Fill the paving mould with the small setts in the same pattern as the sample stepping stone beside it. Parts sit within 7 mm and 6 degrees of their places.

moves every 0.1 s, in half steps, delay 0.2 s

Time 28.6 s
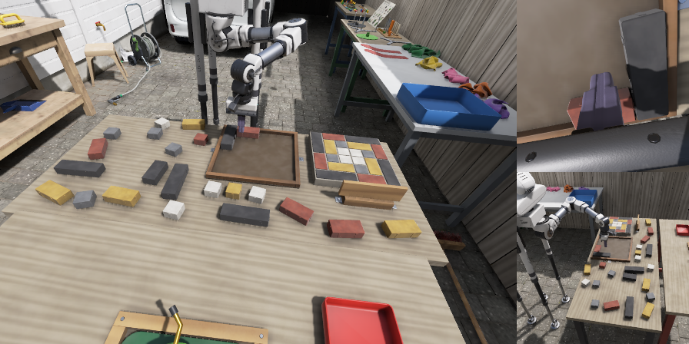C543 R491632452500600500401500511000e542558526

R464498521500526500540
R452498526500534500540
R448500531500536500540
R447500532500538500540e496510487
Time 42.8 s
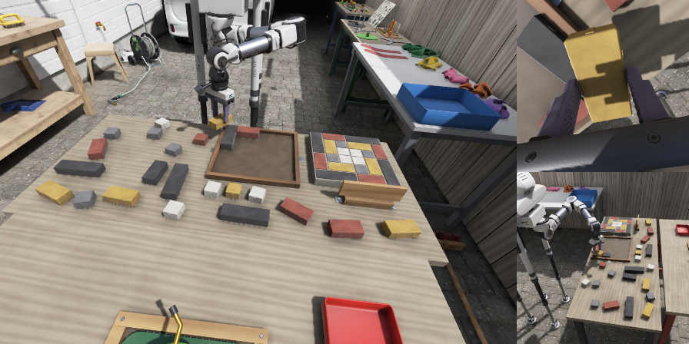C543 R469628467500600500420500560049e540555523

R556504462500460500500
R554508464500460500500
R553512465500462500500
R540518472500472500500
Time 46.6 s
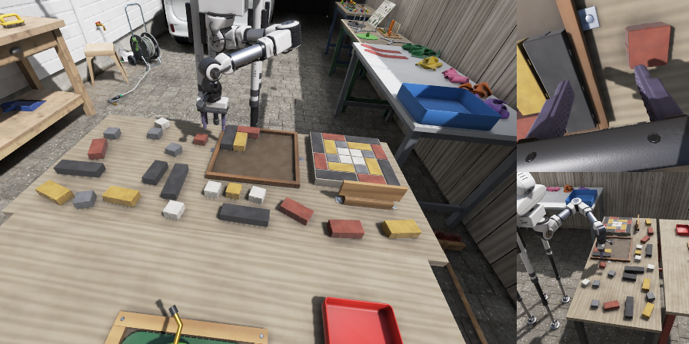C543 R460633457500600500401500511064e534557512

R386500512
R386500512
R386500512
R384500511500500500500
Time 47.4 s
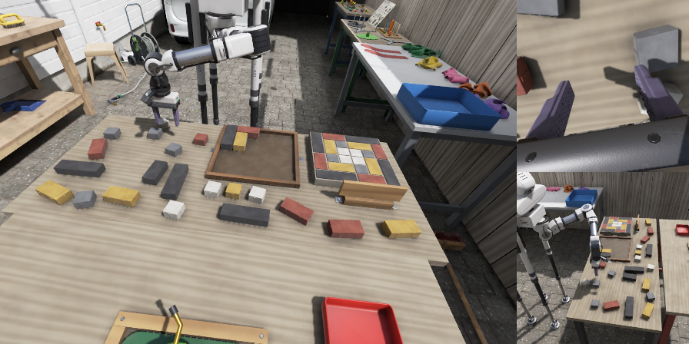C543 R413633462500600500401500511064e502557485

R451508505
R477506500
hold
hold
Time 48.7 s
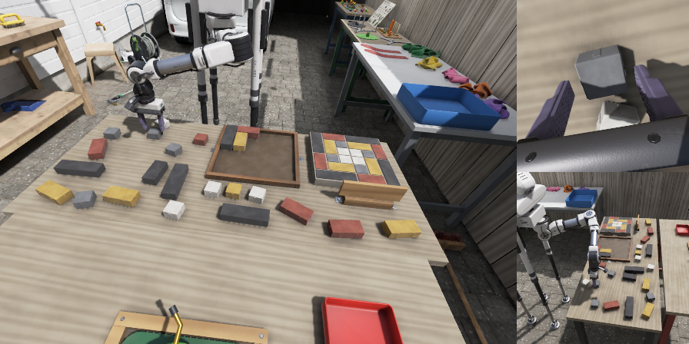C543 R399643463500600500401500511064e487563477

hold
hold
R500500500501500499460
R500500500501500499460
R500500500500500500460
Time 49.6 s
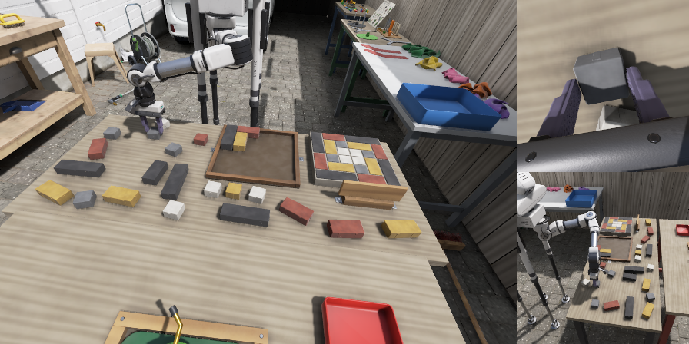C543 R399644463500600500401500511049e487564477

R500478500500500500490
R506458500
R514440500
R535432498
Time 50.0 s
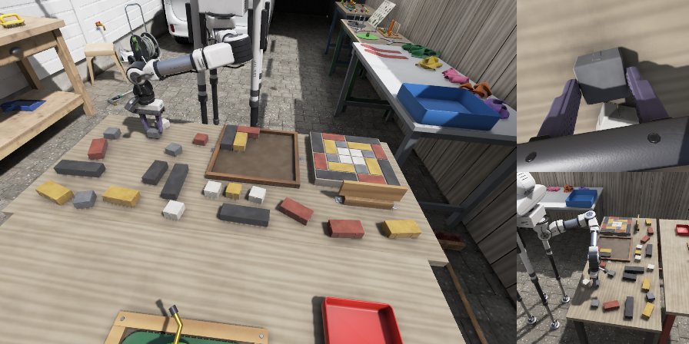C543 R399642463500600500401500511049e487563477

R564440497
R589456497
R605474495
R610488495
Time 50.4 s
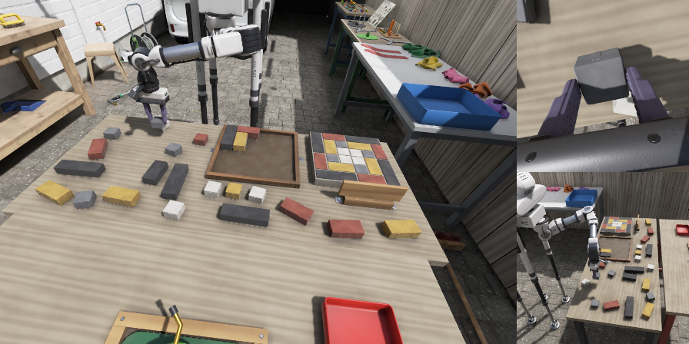C543 R408629463500600500401500511049e494556481

R613496495
R614500494500498500500
R614500494
R613500495
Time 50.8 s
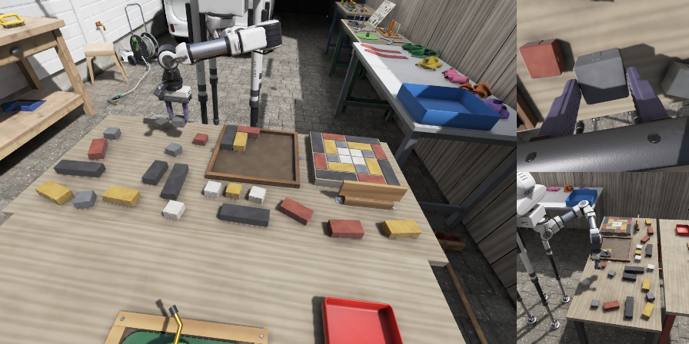C543 R431627462500600500401500511049e513554492

R612498494
R612500494
R613500495e558508575
R613500495e554514574
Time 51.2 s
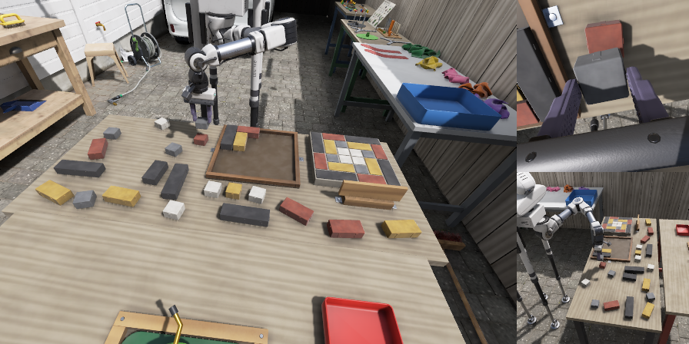C543 R454627460500600501401500510049e529554506

R613498495e547512573
R613500495e538504570
R613502495499500499500e532506567
R609506494
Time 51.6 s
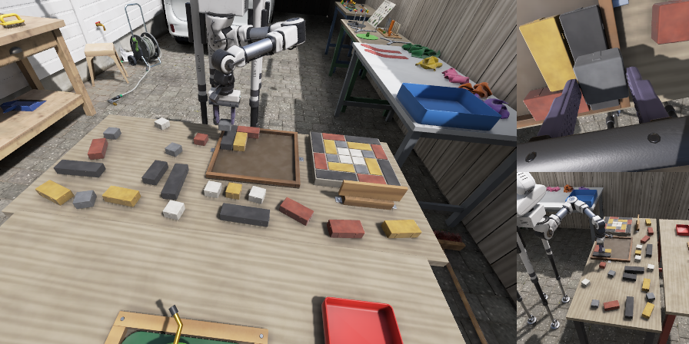C543 R474627459500600501401500510049e540556521

R602512495
R582520496
R551524496
R524520498
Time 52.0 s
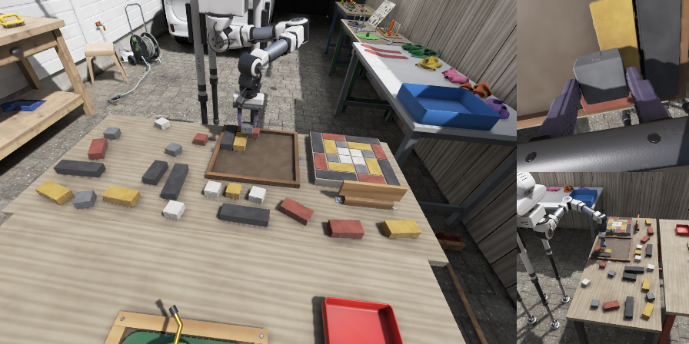C543 R497629458500600500401500510049e546558534

hold
hold
hold
hold
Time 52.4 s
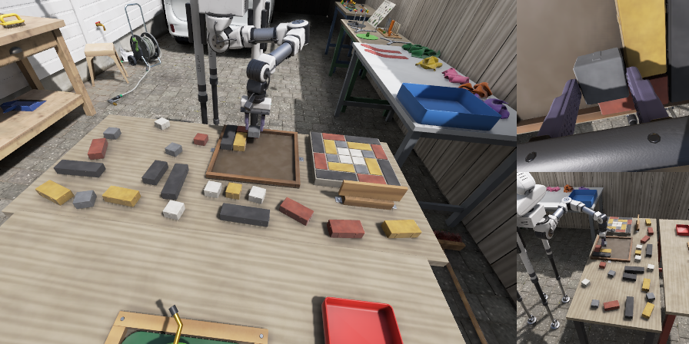C543 R504632457500600500401500510049e547560537

R500506500
R500514500
R499522499
R499528499
R497526503499500501500
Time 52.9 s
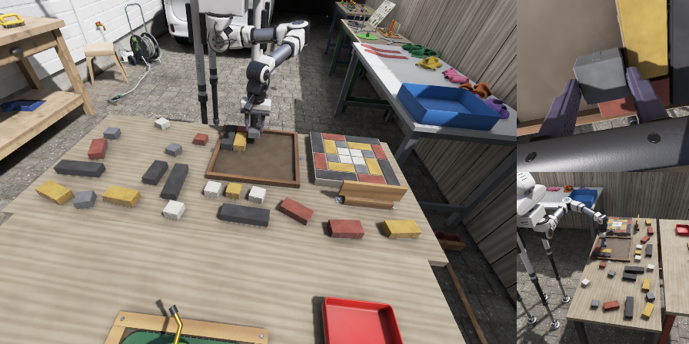C543 R504634457500600500401500510049e547561536

R493520507
R495516509
R496512504
R499510501
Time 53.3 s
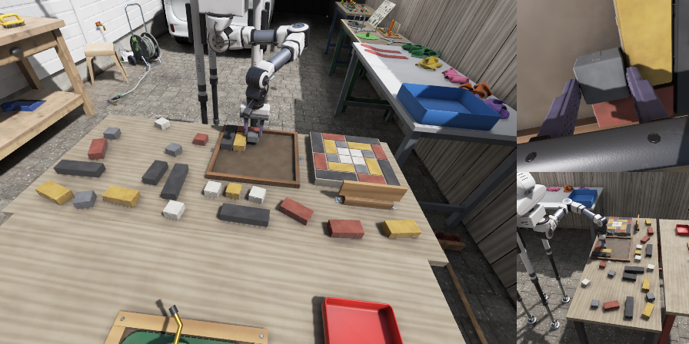C543 R503639458500600500401500510049e547564536

R499506501500502500515
hold
hold
hold
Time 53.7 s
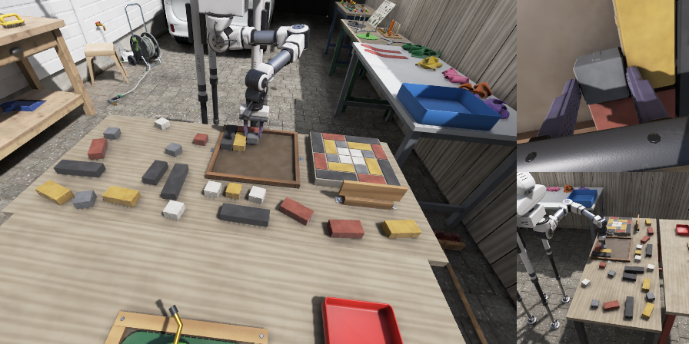C543 R503641459500600500401500511049e548565536

hold
hold
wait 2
R500486500
R494472500
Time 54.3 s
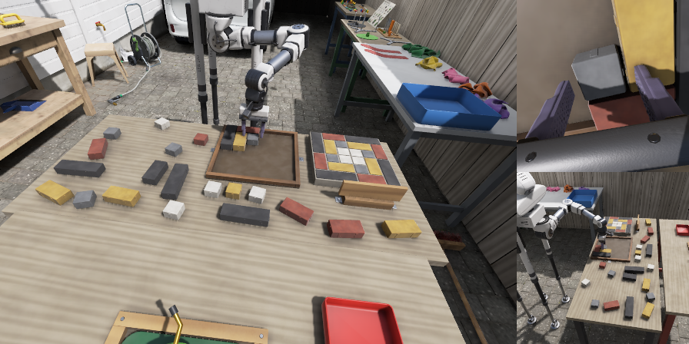C543 R503641459500600500401500511064e548565536

R476466505500502500500
R452470512500506500500
R421478519500510500500
R399486522500514500500
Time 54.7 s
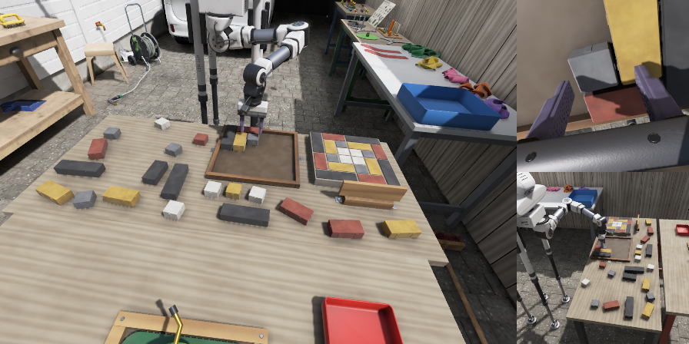C543 R499636459500600500401500512064e547562536

R387494525501514501500
R386496526501516501500
R386498526500516500500
R386500526500516500500e462504427
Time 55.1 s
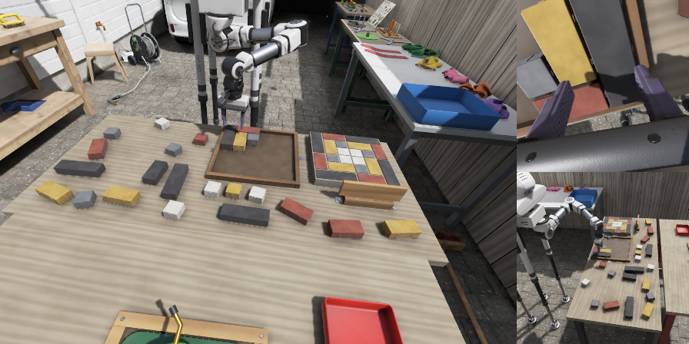C543 R479633464500600500402500521064e544559529

R386500526500514500500
R386500526501514501500
R386500526500514500500
R386500526500516500500
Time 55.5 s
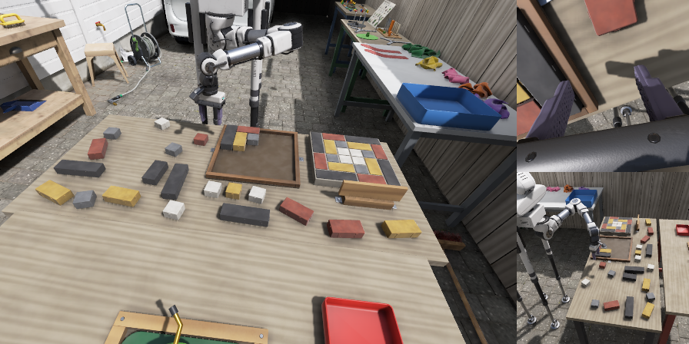C543 R459633469500600500405500530064e536559514

R386500526500516500500
R386500526501516501500
R386500526501514501500
R386502526501514501500
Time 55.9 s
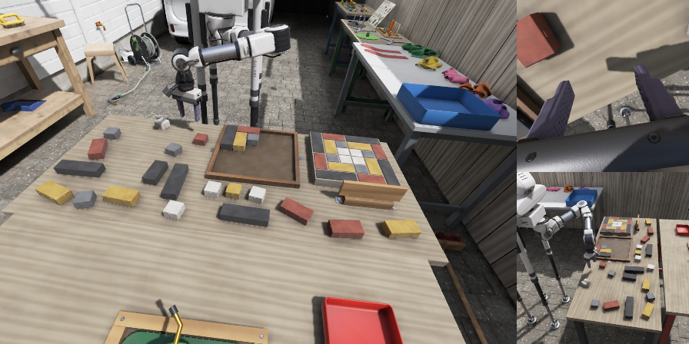C543 R433633475500600500409500541064e522558498

R392504523500514500500
R401504522500514500500
R425506517499510501500
R451508511500506503500
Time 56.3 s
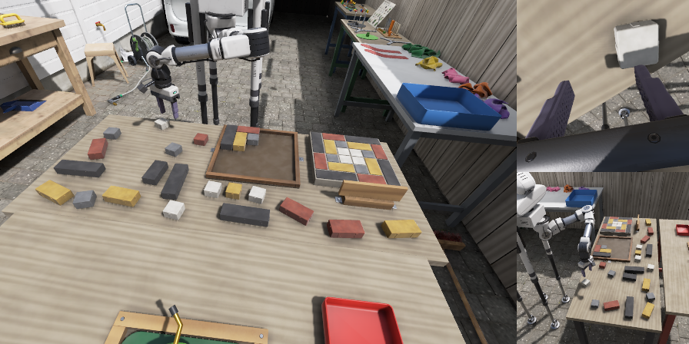C543 R410634480501600500414500550064e502559484

R476506505
R492502500500502500500
hold
hold
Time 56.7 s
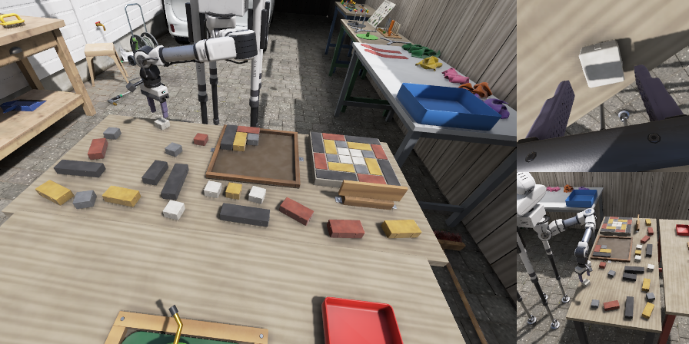C543 R401635483500600500416499554064e491560479

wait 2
R501510501
R501522501e500518497
R499534501
R499538501
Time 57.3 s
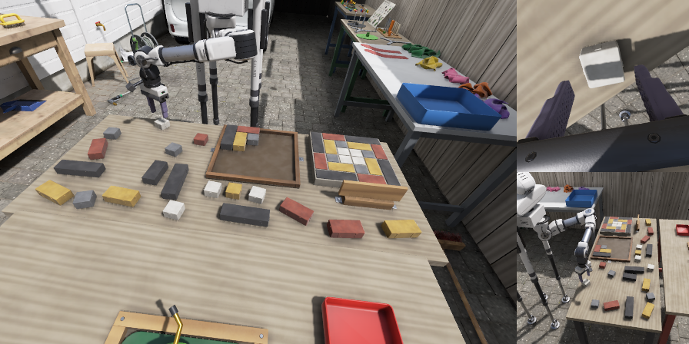C543 R401635482500600500416500554064e491560479

R500534500
R500524500
R500512500
hold
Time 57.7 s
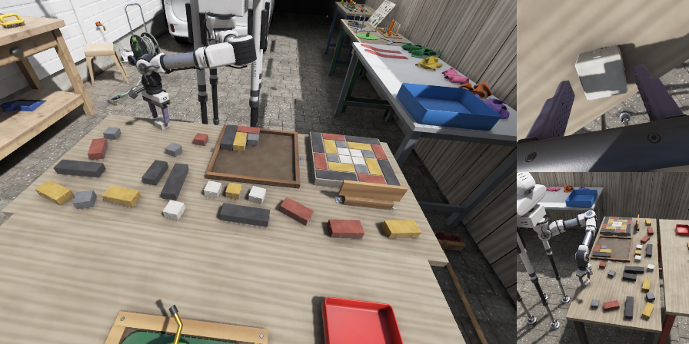C543 R401642483500600500416500554064e490564478

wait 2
R500500500500500500460
R500500500500500500460
R500500500500500500460
hold
R500500500500500500460
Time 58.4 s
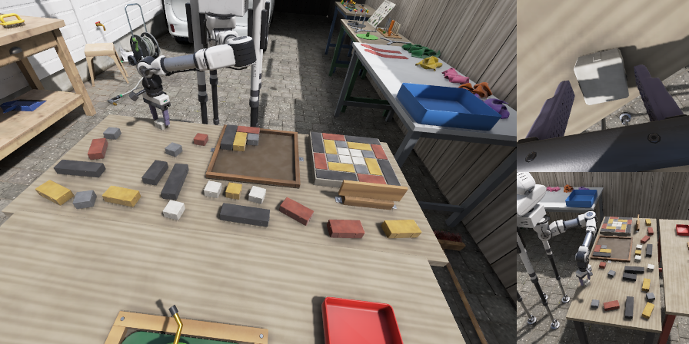C543 R401644483500600500416500554064e490565478

R500500500500500500460
R500500500500500500490
R500500500500500500490
R500492500500500500490
R500478500
R504456499
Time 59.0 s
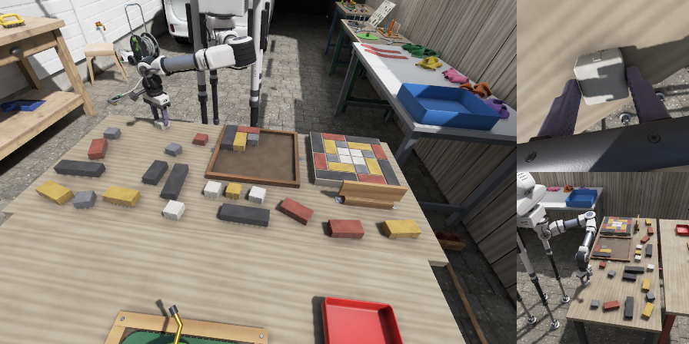C543 R401644483500600500416500554049e490565478

R513438496500498500500
R535432487500494500500
R565440476500490500500
R590458467500488500500
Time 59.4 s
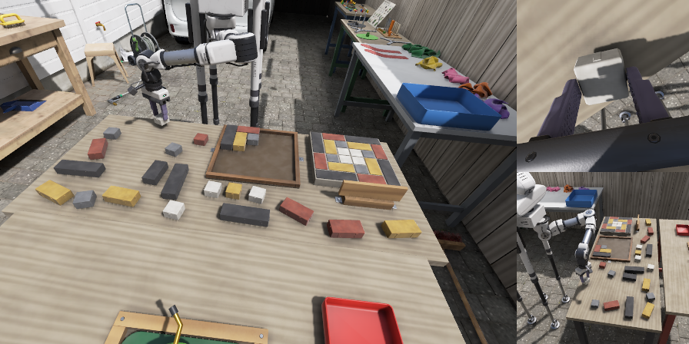C543 R402636482500600500416500554049e492561479

R603476463500488500500
R608490460500486500500
R608496460499486499500
R610500461499486499500
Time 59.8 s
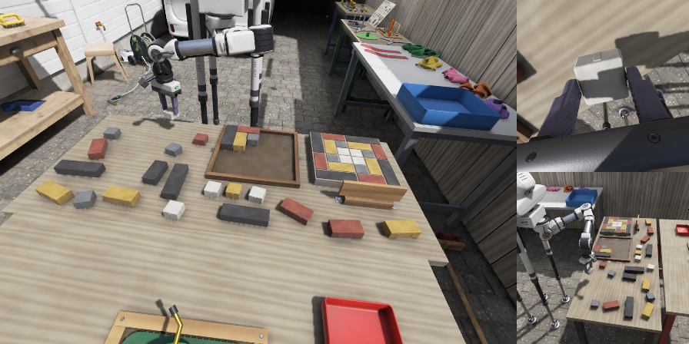C543 R418627476500600500412499547049e508556488

R610500461500486500500
R611500460500484500500e563512564
R608500460500484500500
R608500460499486499500
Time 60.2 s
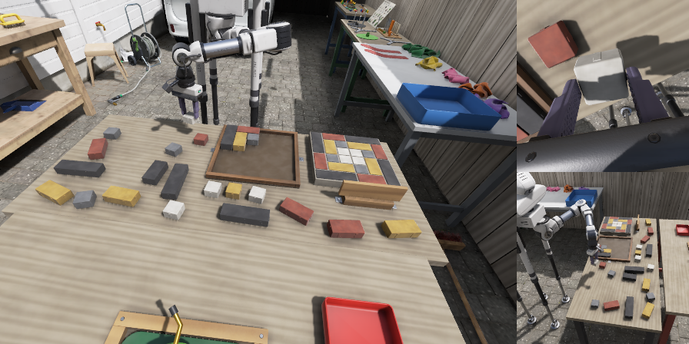C543 R440627468499600500408500538049e525556501

R608500460500486500500
R610498461500486500500
R610500461500484500500
R608500460500486497500
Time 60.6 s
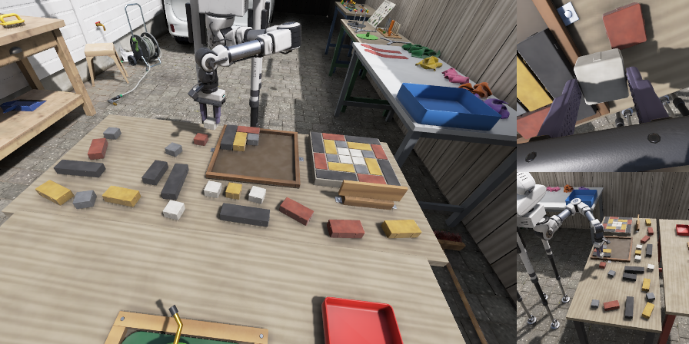C543 R460627461500600500404500530049e536558514

R608502460500486497500
R604506461500486500500
R601512464500486500500
R580518472499490499500
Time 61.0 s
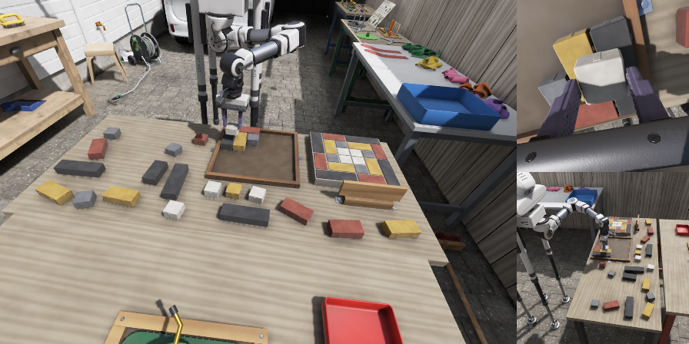C543 R485627451500600500402500518049e541559523

R551524482499494499500
R522520491
R507510496500498500500
hold
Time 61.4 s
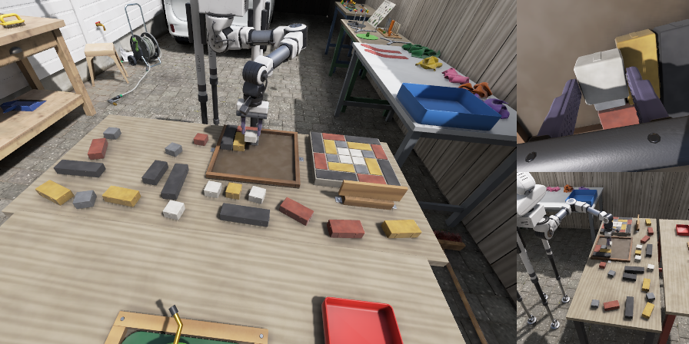C543 R500630446500600500401500511049e543562526

hold
hold
R501504499
R503512500
R503522500
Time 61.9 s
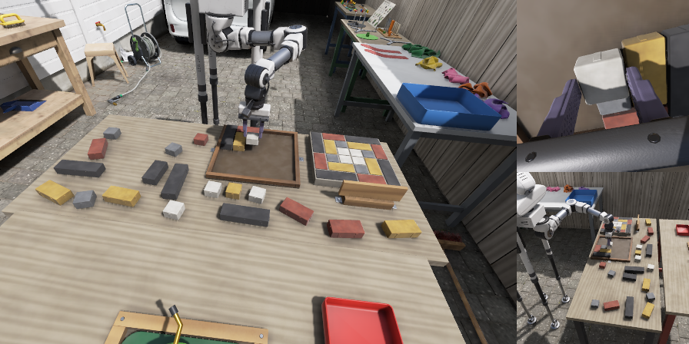C543 R502632445500600500401500510049e543563526

R500528500
R497526503
R493520507
R495516509
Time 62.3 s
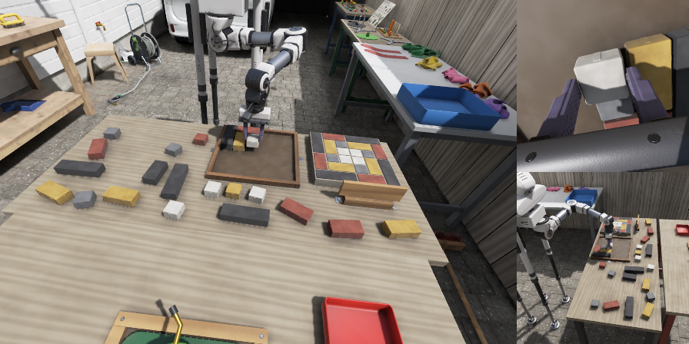C543 R503636445500600500401500510049e544565525

R494514506
R497510503
R499506501500500500515
R500502500
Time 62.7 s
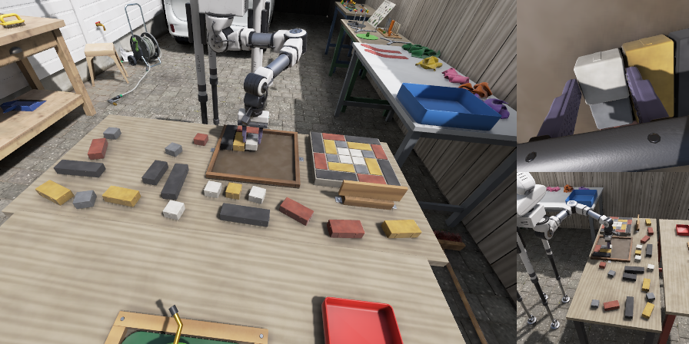C543 R502640446500600500401500510049e544567526

hold
hold
hold
hold
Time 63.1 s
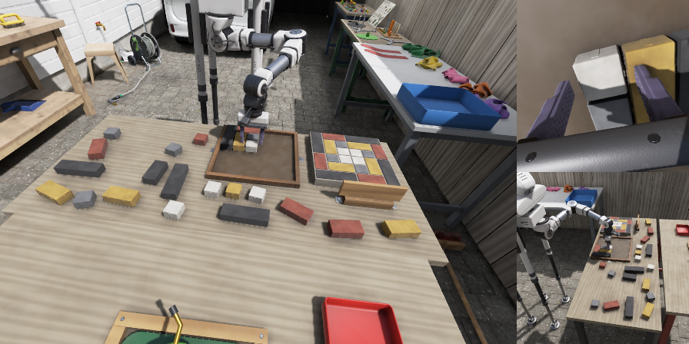C543 R501641446500600500401500510063e544567526

R500488500
R499476499
R487468488
R471470475
